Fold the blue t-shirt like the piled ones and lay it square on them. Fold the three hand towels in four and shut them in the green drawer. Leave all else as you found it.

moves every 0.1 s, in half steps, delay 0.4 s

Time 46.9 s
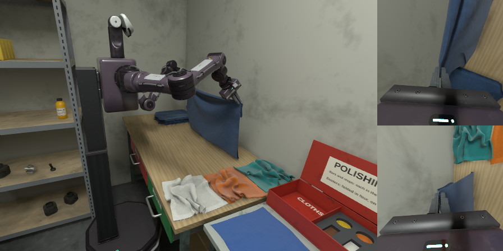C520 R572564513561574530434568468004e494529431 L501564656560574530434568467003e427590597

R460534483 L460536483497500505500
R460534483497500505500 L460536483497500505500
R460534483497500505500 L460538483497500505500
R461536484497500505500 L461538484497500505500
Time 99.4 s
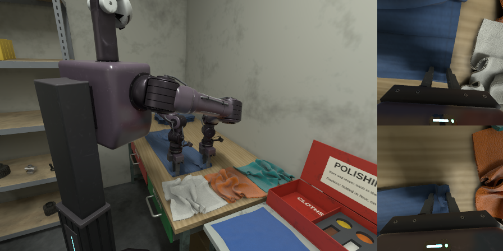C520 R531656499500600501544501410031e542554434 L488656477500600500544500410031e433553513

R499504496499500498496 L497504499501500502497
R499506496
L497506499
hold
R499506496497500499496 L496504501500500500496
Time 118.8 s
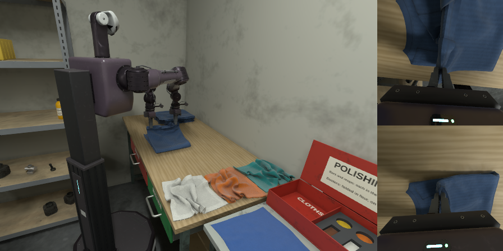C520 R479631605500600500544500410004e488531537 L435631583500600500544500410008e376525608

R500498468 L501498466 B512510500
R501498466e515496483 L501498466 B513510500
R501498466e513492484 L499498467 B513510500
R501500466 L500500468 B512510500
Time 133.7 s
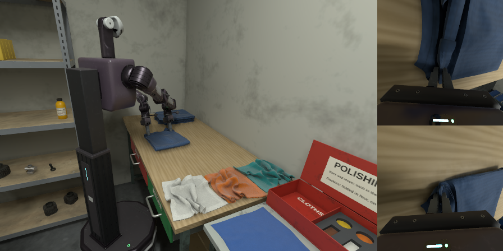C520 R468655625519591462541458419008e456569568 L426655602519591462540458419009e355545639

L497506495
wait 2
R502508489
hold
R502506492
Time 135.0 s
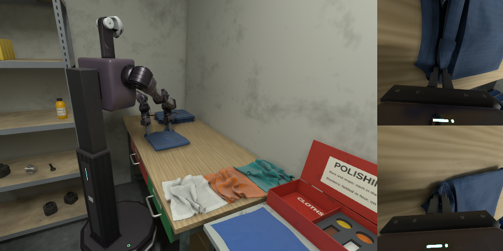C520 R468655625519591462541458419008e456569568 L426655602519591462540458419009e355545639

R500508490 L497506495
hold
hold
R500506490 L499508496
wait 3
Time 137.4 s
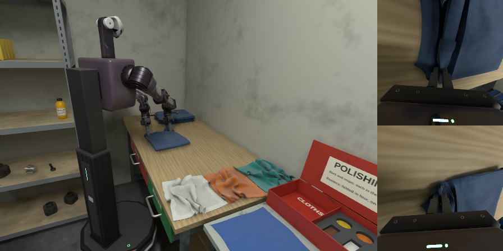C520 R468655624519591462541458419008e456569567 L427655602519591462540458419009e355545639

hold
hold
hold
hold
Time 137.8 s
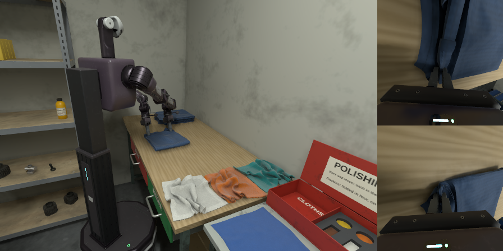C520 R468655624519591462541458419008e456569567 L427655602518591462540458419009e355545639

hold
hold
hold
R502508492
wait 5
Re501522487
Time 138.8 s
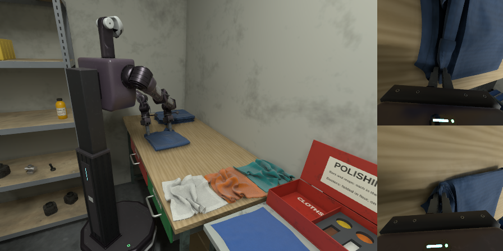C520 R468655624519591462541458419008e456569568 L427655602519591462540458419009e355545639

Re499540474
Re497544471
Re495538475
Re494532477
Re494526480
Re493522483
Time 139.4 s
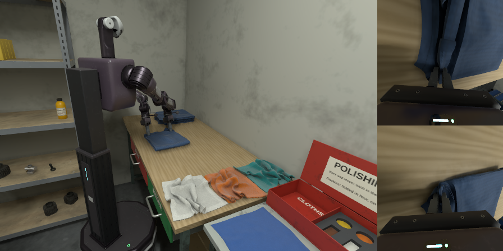C520 R468655625519591462541458419008e456573565 L427655602519591462540458419009e355545639

hold
Re496512491
hold
Re496508493
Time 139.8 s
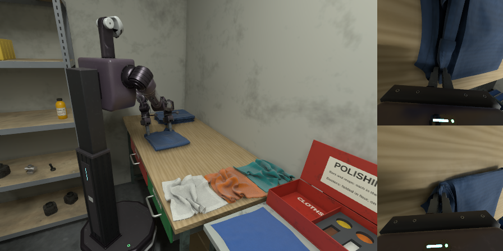C520 R468655624519591462541458419008e454581560 L427655602519591462540458419009e355545639

R500506490 L499506496
R502502489 L498502494501498502500
R504498488504500502500 L500496493504498502500
R504490488505500504500 L500490490505500504500
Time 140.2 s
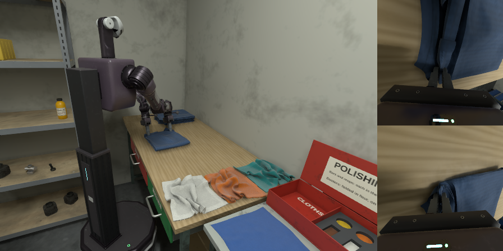C520 R468655624519591462541458419008e453584557 L426655602519591462540458419009e355545639

R505484487505500504500 L501484487505500504500
R504478488507500503500 L504478488507500503500
R504476488507500503500 L505476489507500503500
R504476488507500503500 L503476491507500503500
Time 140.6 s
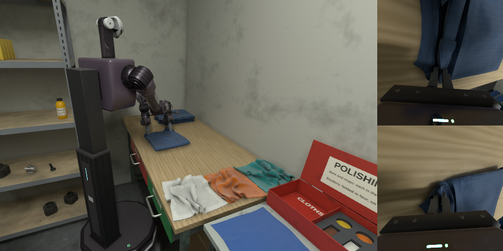C520 R468654624518591463541459419007e453587555 L426654602518591463541459418009e355545639

R503476491507500503500 L503478491507500503500
R503476491505502504500 L503478491505500504500
R503476491505502504500 L502478489505500504500
R505476489507500503500 L503476491507500503500
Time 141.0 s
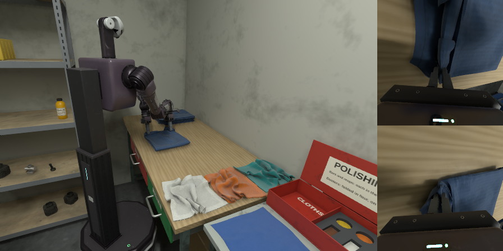C520 R469650622516593467542464417007e454591549 L427650600516593468542464417009e357542639

R505478489507500503500 L503476491507500503500
R503478491507500503500 L503478491507500503500e518482498
R502480492 L502482492
R503486493503500501500e507502496 L501486494503500501500
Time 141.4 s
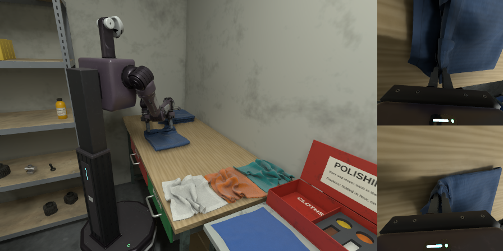C520 R470645620513595471542469415007e453594545 L428645598514595472543469415009e359540639

R501490497e509500499 L501492497
L501496497501500502500
R501498497
hold
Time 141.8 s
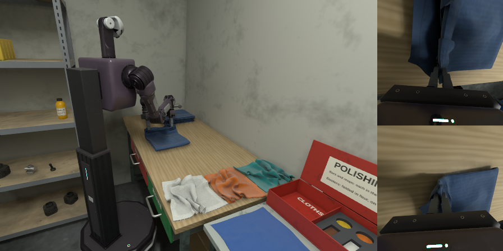C520 R471641619512596476543473414006e453596542 L428641597512596476543473414009e361536639

hold
hold
hold
hold
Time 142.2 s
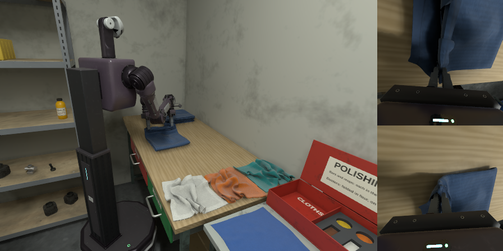C520 R471640619512596476543474414006e454596542 L429640597511597477544474414009e362536639

hold
R499498498
Re509496503
Re517494503
hold
Re514492507
Re518490509
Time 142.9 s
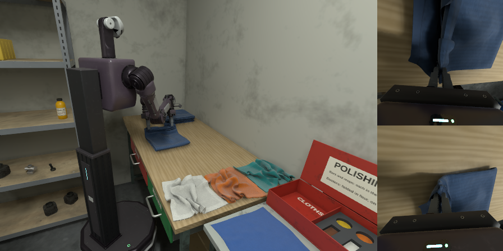C520 R471640619511597476543474414006e454596542 L429640597511597477544474414009e362536639

Re515488512
Re512488514
R501498497501500502500
R502496499503500501500 L499496498503500501500
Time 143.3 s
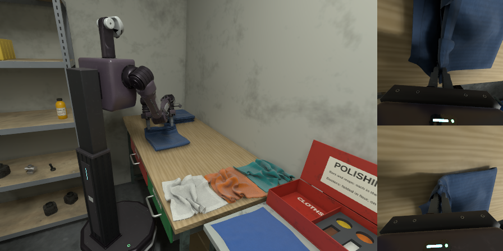C520 R471640619512597476543474414006e457596542 L429640597511597477544474414009e362536639

R502494499506502501500 L500492500506502501500
R502490499507502503500 L503490501507504503500
R504486499509504503500 L501488502509504503500
R507484500512504504500 L502484503512504504500
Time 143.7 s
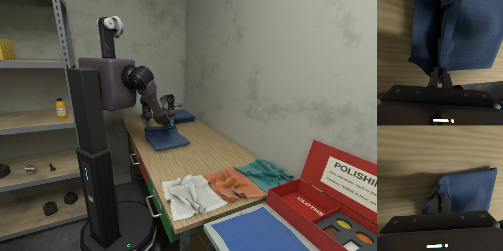C520 R471639619511597477543474413006e460594543 L429640597511597477544474414009e362536639

R510480500513504505500 L504480507513504505500
R511478502515506504500 L504478509516506506500
R512474504518508505500 L505474511519506507500
R511472502519506507500 L507472514519506507500
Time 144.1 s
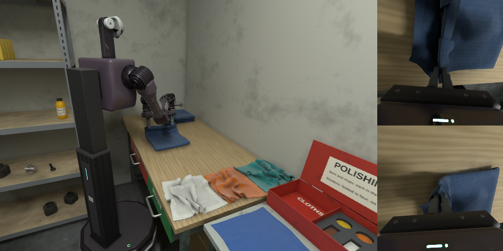C520 R472637619509598483542481411006e460595541 L429638597509598482542480411009e364534638

R512470504519506507500e479510490 L507470517520508508500
R512468507520508508500 L508468519520508508500
R513468508522508507500 L509466520522508507500e539466479
R514466507523508506500 L508466523523508509500e539466476
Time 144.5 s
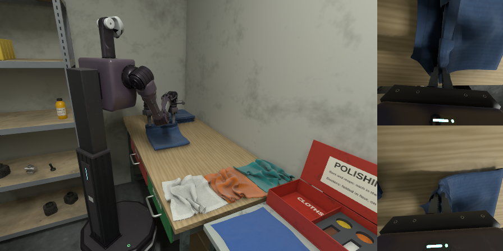C520 R475632620504600494538493408006e459597538 L430632600504600494539493408008e370529637

R514464507522508507500 L510464525524508508500e539466471
R514464507522508507500 L511464524524508508500e538464470
R514462510523506509500 L511462524523508509500e539452461
R514462510523508509500 L512462525522508507500e539444454
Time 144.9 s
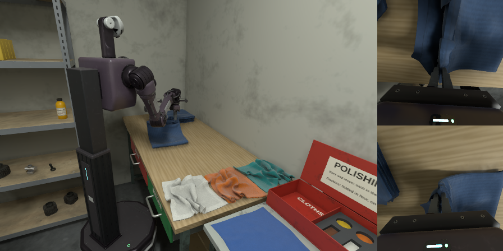C520 R478626622498599510533510406006e455599535 L432626605498600510533510406008e378522633

R516462509521512505500 L512462528521512505500e530446455
R516460509518514502500 L513460530519516504500e519452463
R517460510516518499500 L515460533516518502500
R521458513516520499500 L517460536514520500500
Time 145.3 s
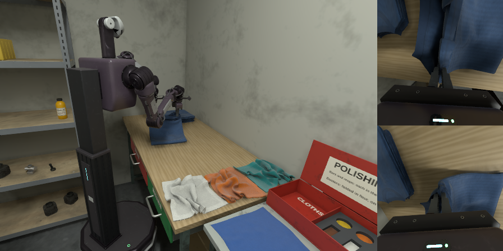C520 R481618624492596527526528408006e450600535 L435618610493596527526528408008e387513626

R521458513514520500500 L516458542516520499500
R521458513513520498500 L516458545516520499500
R522456512513520498500 L520456547513520498500
R522454512516520499500 L521456549513520498500e484474494
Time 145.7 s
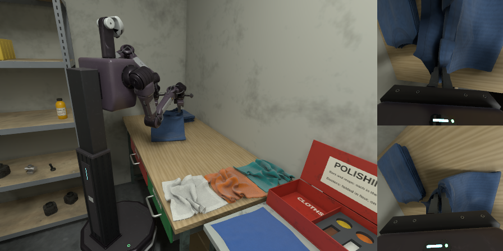C520 R485610626495591540515541410006e447600537 L439609618495592540514540410008e391503618

R521456513516520499500 L519456550516522499500e486474493
R521456513514522500500 L519456550516522499500e484484501
R519456511514522500500 L521458549514520500500e481490508
R518458509515520497500 L523458548514520500500
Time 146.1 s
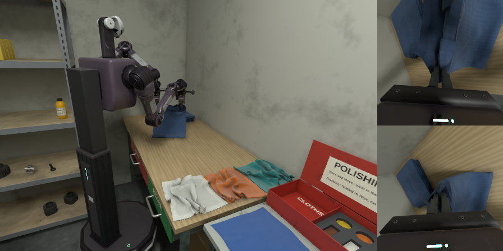C520 R491600629502587550502550413006e449599538 L443600628503587550501550413007e388497617

R517460508513520498500 L524460546516520499500
R516460506514520500500 L525460544516520499500
R515462504513520498500 L526462538513522498500
R511464502512522497500 L526464535511522498500
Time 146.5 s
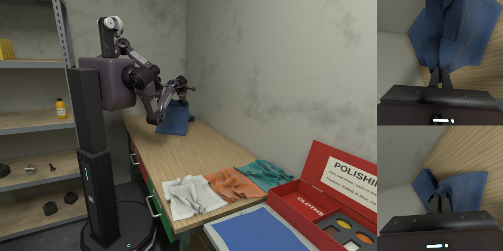C520 R495591632511580559488559420006e450598540 L448591639511581558488559420007e384492617

R511466502509524496500 L528466534509522496500e471506522
R511466502507524496500 L530466533508524494500e467510527
R511466502506524494500 L528468534508524494500
R510468500508522494500 L529466531508524494500
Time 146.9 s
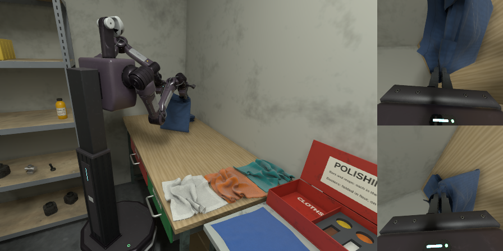C520 R499583634521574564477567429006e453597541 L454583649521574563477567429007e380490617

R511468498508522494500 L529468529506524494500
R508466497507522496500 L529468529506524494500e470512520
R509470499507524496500 L531470528507524496500e474520525
R507472500507524496500 L531472528508524494500e476524526
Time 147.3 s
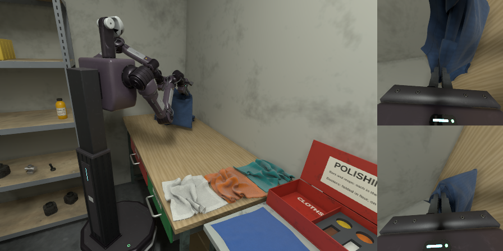C520 R502576635535570562468572438006e465595538 L461576657535570563467572438007e373490621

R506472498507522496500 L531474528508522494500e479522522
R505474497507520496500 L528474524507522496500e486516515
R504476495505520497500 L526474521507522496500e491510508
R504476495505518497500 L524478518507520496500e493516512
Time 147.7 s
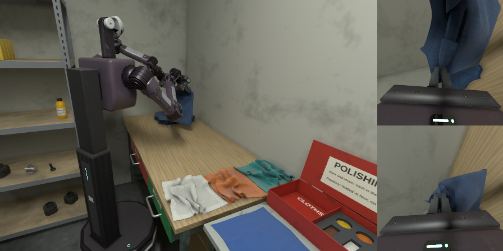C520 R505570635549565559460576449006e480587537 L468570664548565558460576448007e367491625

R502478496505516497500 L523482516504516495500e496524515
R501484497505514497500 L519484514502514496500e498524516
R501486497502512496500 L517486510503512498500e500518510
R499488496502510499500 L513488508503510498500
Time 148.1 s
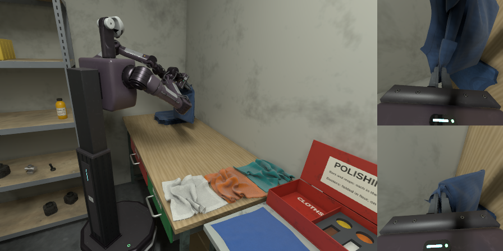C520 R506565635559561553455579459006e493575537 L474565670559561553455579459007e363494628

R498490494502506499500 L508490504503508498500
R497492495502504499500 L504492502503506498500
R498496497502502499500 L502496499
hold
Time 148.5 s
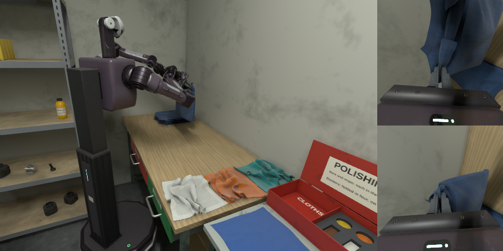C520 R507562635566558548454582466006e498566538 L479562673566559548453581465007e361498630

hold
hold
R496496498
hold
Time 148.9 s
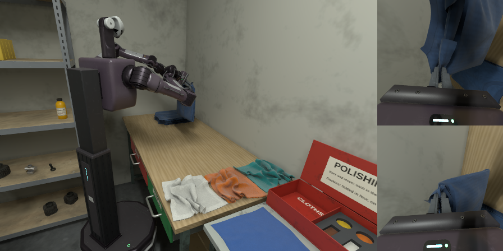C520 R507561634568557547453582468006e500563539 L480561674568557546453582468007e361498631

hold
R494496499 L496498498
hold
R496496498
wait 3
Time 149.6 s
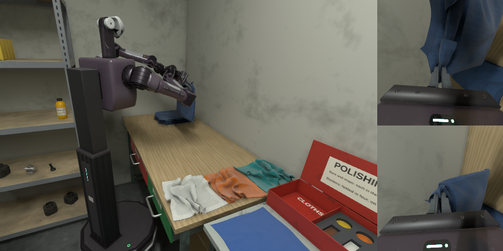C520 R507561635567557547453582468006e499563539 L480561674568557546453582468007e361498631

hold
R496498498
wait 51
B501501500
B507506499
B515512498
B523519497
B530526497
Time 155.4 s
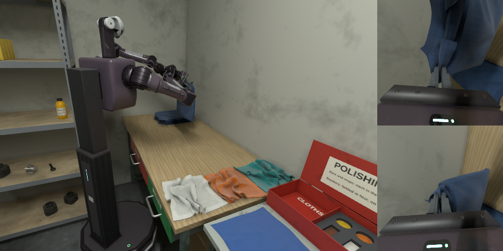C520 R507561635567557547453582468006e500563539 L480561674568557546453582468007e361498631

B536531496
B540533495
B542534494
B541534495
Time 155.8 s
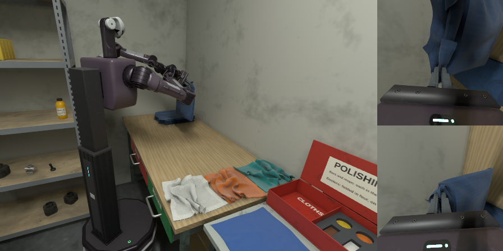C520 R507561643568557546453582468006e498563546 L480561682568557546452582468007e361499638

B538532495
B535529496
B529525496
B523519497
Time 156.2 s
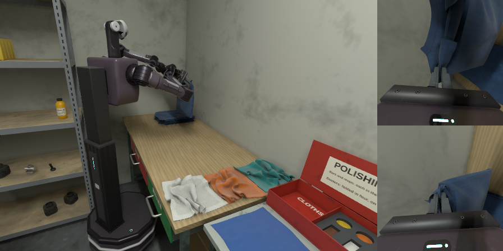C520 R506561665569557545452582469006e496563566 L480561705569557545452582469007e360499661

B515512498
hold
hold
hold
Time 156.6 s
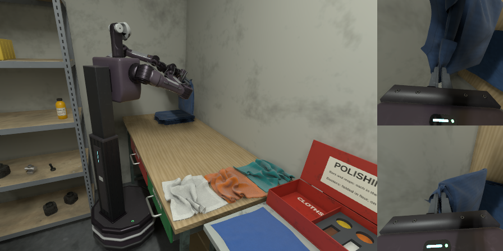C520 R505561682569557544452582469006e495563585 L480562722569557544452582469007e359498681

hold
hold
hold
hold
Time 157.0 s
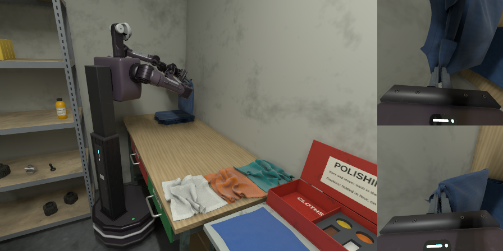C520 R505561684569557544452582469006e495562589 L480561724569557544452582470007e359498686

hold
hold
hold
R498498497
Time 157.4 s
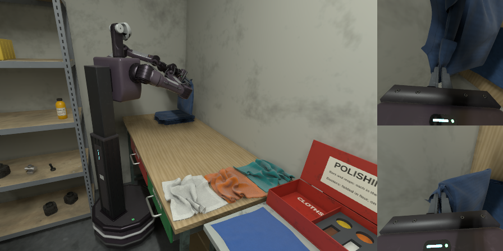C520 R506561685569557544452582469006e495563589 L480561725569557544451582470007e360499686

hold
hold
hold
hold
